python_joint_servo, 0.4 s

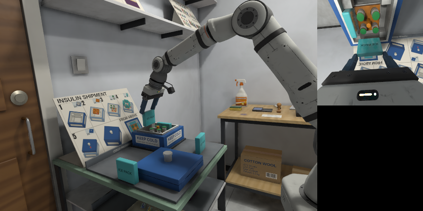R joints 21 27 84 4 42 -9, 692 -232 169, 43 -11 -90, 25 97 0, 75. Torso joints 401. Camera 331 578 333, 35 -92 -17, -94 -34 -7
arm.servo_j([0.369, 0.476, 1.470, 0.078, 0.741, -0.165])
arm.gripper.move(0.075)
torso.move(0.401)

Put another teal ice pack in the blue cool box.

arm.servo_j([0.365, 0.512, 1.524, 0.083, 0.652, -0.170])
arm.gripper.move(0.066)
